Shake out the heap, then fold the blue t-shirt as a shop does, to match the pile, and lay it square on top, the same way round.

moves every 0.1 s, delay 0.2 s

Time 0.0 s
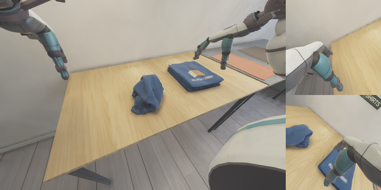C543 R583550372500600499443501582119t521486652i530630654m506630655e656572292 L422537335500600500558500418119t522514652i530370654m506370654e358507233 E465544

hold
B500498496
B499491488
B498483476
B496476466
B495472459
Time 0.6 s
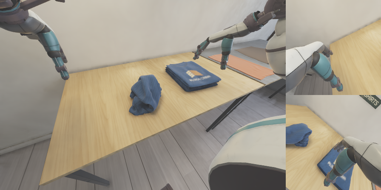C543 R583549372501600500443501582119t521486652i530630654m506630655e657572293 L422537335501600501558500418119t522514652i530370654m506370654e359507234 E465544

B495470458
B496472460
B497476466
B497483474
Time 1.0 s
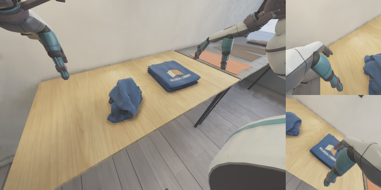C543 R583550372500600499443500582119t521486652i530630654m506630655e655572292 L422537335500600500558500418119t522514652i530370654m506370654e357507233 E465544

B498491486
hold
hold
hold
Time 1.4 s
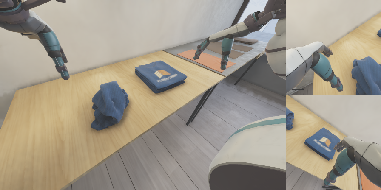C543 R583550372500600499443500582119t521486652i530630654m506630655e655572292 L422537335500600500558500418119t522514652i530370654m506370654e357507234 E465544

hold
hold
hold
hold
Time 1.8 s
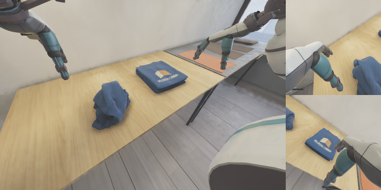C543 R583550372500600499443501582119t521486652i530630654m506630655e655572292 L422537335500600500558500418119t522514652i530370654m506370654e357507233 E465544

hold
hold
hold
E509493
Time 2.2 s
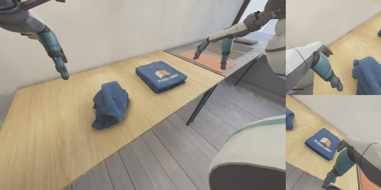C543 R583550372500600499443501582119t521486652i530630654m506630655e656572292 L422537335500600500558500418119t522514652i530370654m506370654e358507233 E465544

E532474
E564449
E589429
E598423
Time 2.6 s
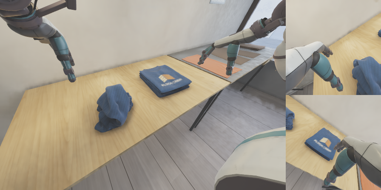C536 R604552355500600499458501591119t521486652i530630654m506630655e663574264 L440540344500600500544500410119t522514652i530370654m506370654e360510254 E474536

E585433
E555457
hold
hold
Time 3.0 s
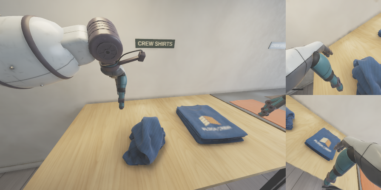C520 R640558309500600499490501600119t521486652i530630654m506630655e665580204 L481545354500600500511500401119t522514652i530370654m506370654e375515296 E494521

hold
hold
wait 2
L500506495500506500500t500499500i500501500m500502500
L500512491500512500500t500497501i500502501m500501500
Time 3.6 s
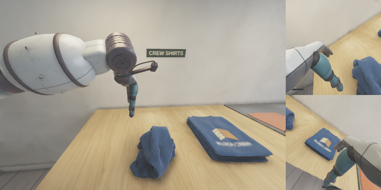C520 R641558306500600499492501600119t521486652i530630654m506630655e664580200 L484546354500600500509500400119t522514652i530370654m506370654e377516299 E495520

L500515489500513500500t500489503i500507502m500505500
L500514489500513500500t500494501i500505501m500503500
L500515489500514500500t500495500i500506500m500505500
L500514489500514499500m500505500
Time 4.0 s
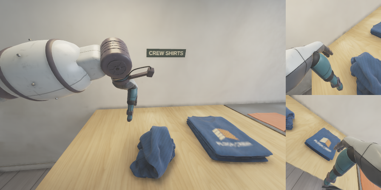C520 R641558306500600499492501600119t521486652i530630654m506630655e664580200 L484551350500600500490500400111t522506654i530376655m506374654e372521296 E495520

L500514489499513499500t500497499i500503499m500505500e487512491
L500515489499513500500t500496500i500504500m500505500e488509491
L501515489500514500500t500495500i500505500m500505500
L500515489500514499500t500495500i500506500m500505500
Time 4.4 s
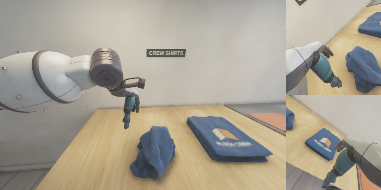C520 R641558306500600499492501600119t521486652i530630654m506630655e664580200 L484558345500600500470500405102t522503653i530381654m506379654e366527292 E495520

L500514489499513499500t500495500i500505500m500505500
L500514490499513499500t500495500i500505500m500505500
L501514489500513500500t500495500i500504500m500505500
L500515489500513500500t500495500i500505500m500505500
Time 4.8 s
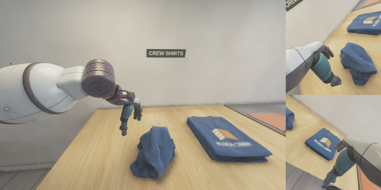C520 R641559306500600499492501600119t521486652i530630654m506630655e664580200 L485564340500600500451500413090t522497653i530388654m506385654e362533289 E495520

L500514489500514500500t500495500i500505500m500505500
L500514489499514499500t500495500i500505500m500505500
L500514490499513499500t500495500i500505500m500505500
L500515490500513500500t500495500i500505500m500505500e493508493
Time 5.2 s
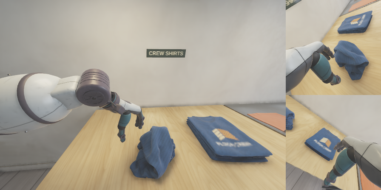C520 R641559306500600499492501600119t521486652i530630654m506630655e664580200 L485570336500600501435500424080t522492653i530393654m506391654e358538286 E495520

L501515489500513500500t500496500i500505500m500505500
L501514489499513500500t500496500i500505500m500505500
L500514489499514500500t500496500i500505500m500505500
L500513490500513499500t500496500i500503500m500505500
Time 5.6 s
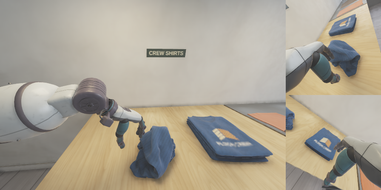C520 R641558306500600499492501600119t521486652i530630654m506630655e664580200 L485577331500600500420500440067t522486653i530400654m506398654e356542283 E495520

L500508494500507499500i500502500m500501500
L500503498499502500500t500490499i500507499m500503499
L500500500t499499500i500501500m500501500
Lt500496500i500503500m500503500
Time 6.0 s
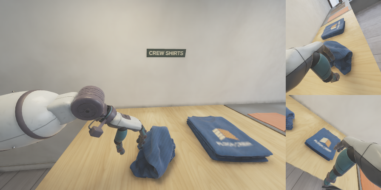C520 R641558306500600499492501600119t521486652i530630654m506630655e664580200 L485580328500600500413500451058t522481653i530404654m506401654e355545282 E495520

L500501500t500504501i500496501m500500501
L501509497
L502518495
L503522495t500501500e498508498
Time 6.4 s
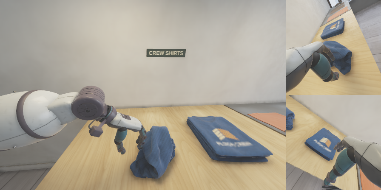C520 R641558306500600499492501600119t521486652i530630654m506630655e664580200 L485581328500600500413500450056t522479653i530405655m506403655e355546282 E495520

L502523495
L502523496
L501523497
L501523498
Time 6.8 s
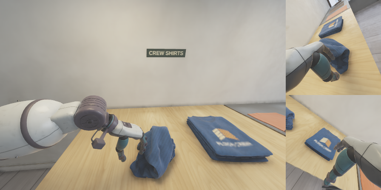C520 R641558306500600499492501600119t521486652i530630654m506630655e664580200 L486592325500600500413500450058t522481654i530403655m506403655e354550281 E495520

L500521499
L500513500
L500504500
hold
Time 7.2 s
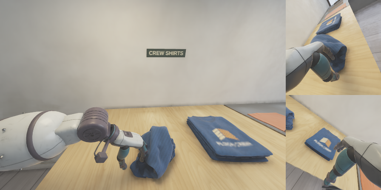C520 R641558306500600499492501600119t521486652i530630654m506630655e664580200 L486600325500600500413500450058t522481654i530403655m506403655e354555280 E495520

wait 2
L500501500
L500503500
L500505500
L500505500
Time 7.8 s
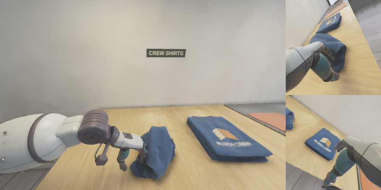C520 R641558306500600499492501600119t521486652i530630654m506630655e664580200 L486601325500600500413500450058t522481654i530403655m506403655e354555280 E495520

L500504500
L500504500e500498500
L500504500
L500504500
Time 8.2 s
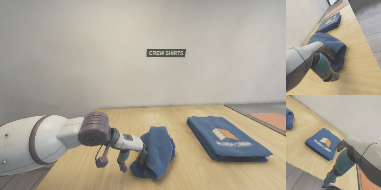C520 R641558306500600499492501600119t521486652i530630654m506630655e664580200 L486603325500600500413500450058t522481654i530403655m506403655e354556280 E495520

L500505500
L500505500
L500505500
L500505500
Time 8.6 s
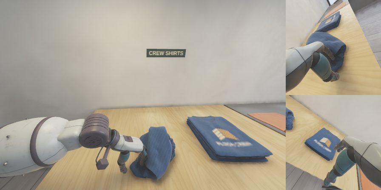C520 R641558306500600499492501600119t521486652i530630654m506630655e664580200 L486605325500600500413500450058t522481654i530403655m506403655e354557280 E495520

L500505500i500500499m499500499
L500505500
L500505500
L500505500i501500500
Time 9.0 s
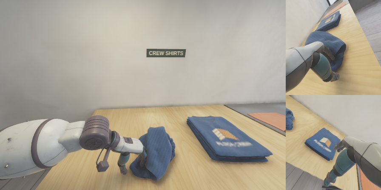C520 R641558306500600499492501600119t521486652i530630654m506630655e664580200 L486607325500600500413500450058t522481654i530403654m506403654e354558279 E495520

L500505500
L500500500500500500500
Li500500501m500499501
hold
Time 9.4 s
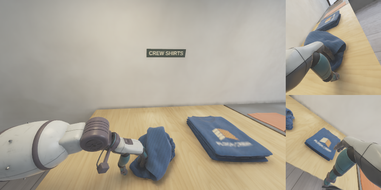C520 R641558306500600499492501600119t521486652i530630654m506630655e664580200 L486607325501600500413501450058t522481654i530403654m505403654e354558279 E495520

hold
Lm501500501
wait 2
Lm500499500
hold
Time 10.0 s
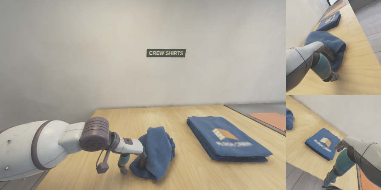C520 R641558306500600499492501600119t521486652i530630654m506630655e664580200 L486607325501600500413501450057t522481654i530403655m506403655e354558279 E495520

L500502500
hold
Lt500499500i500501500m500501500
L500502500t500498500
Lt500494499i500504499m500502499
Lt500498500i500502500m500502500
Lt500498500m500501500
Lt500491499i500506500m500503500
L499502500t500499500i500502500m500502500
Lt500498500i500503500
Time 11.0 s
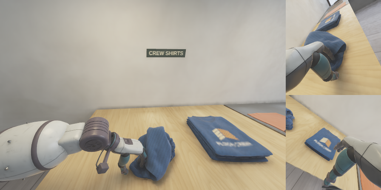C520 R641558306500600499492501600119t521486652i530630654m506630655e664580200 L486607325501600500413501450048t522474653i530406655m506406654e354558279 E495520

Lt500502500i500501500
L500503500i500504500m500504500
Lt500498500i500502500m500501500
L499502500t500501500i500501500
L499502500t500500501i500502500m500502500
Lt500496500i500505500
Lt500501500i500501500m500500501
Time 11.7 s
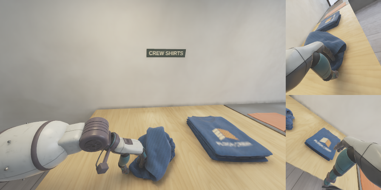C520 R641558306500600499492501600119t521486652i530630654m506630655e664580200 L486607325501600500413501450047t522475653i530408655m506408654e354559279 E495520

Lt500501500i500502500m500501500
Lt499500500
Lt499500500i500501500
Lt500494499i500504499m500502499
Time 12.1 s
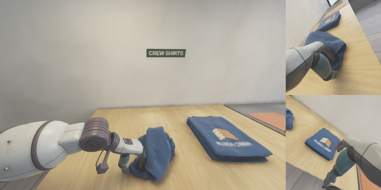C520 R641558306500600499492501600119t521486652i530630654m506630655e664580200 L486607325501600500413501450044t521473653i530409655m506409654e354559279 E495520

Lt500498500i500503500m500502500
Lt501497500i500502500m500501500
Lt501493499i500506499m500502500
Lt501486497i500510498m500505499
Lt502479495i500515497m500508499
Lt501483495i500513497m500507498
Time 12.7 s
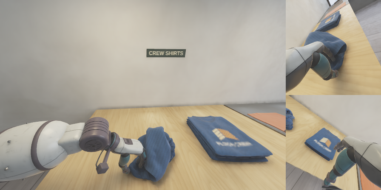C520 R641558306500600499492501600119t521486652i530630654m506630655e664580200 L486607325501600500413501450035t522467653i530412654m506411654e354559279 E495520

L500502500t501487496i500511498m500507499
Lt500494499
Lt500501502i500501501
L500502500t499505503i500498501m500501501
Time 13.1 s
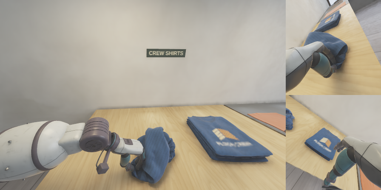C520 R641558306500600499492501600119t521486652i530630654m506630655e664580200 L486608325501600500413501450002t523447647i530428651m506421652e354559279 E495520

Lt499507503i500497502
Lt499507503i500497502
Lt499506502i500496502m500500501
hold
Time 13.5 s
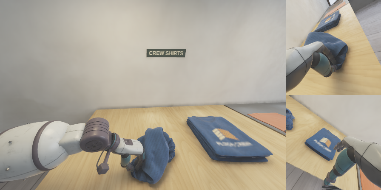C520 R641558306500600499492501600119t521486652i530630654m506630655e664580200 L486608325501600500413501450009t522453651i530427653m506422653e354559279 E495520

Lt500504501i500496501m500500501
Lt500505501i500495501m500499501
Lt500507501i500494501m500498501
Li500494502
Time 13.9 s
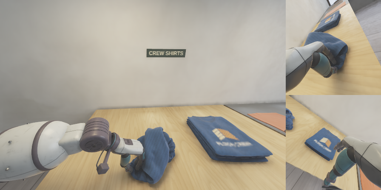C520 R641558306500600499492501600119t521486652i530630654m506630655e664580200 L486608325501600500413501450016t522459653i530425653m506421654e354559279 E495520

Li500494502m500498501
Lt500499500
Lt500499500i500497501
Lt500495499i500501500m500501500
L500502501t500491498i500504499m500502500
Lt501489497i500505498m500503499
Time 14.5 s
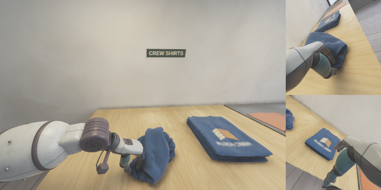C520 R641558306500600499492501600119t521486652i530630654m506630655e664580200 L486608325501600500413501450020t522462653i530424654m506420654e354559279 E495520

Lt501484495i500509497m500505498
Lt502484495i500509497m500506498
L499502500t501486495i500509497
Lt501489496i499508497m500504499
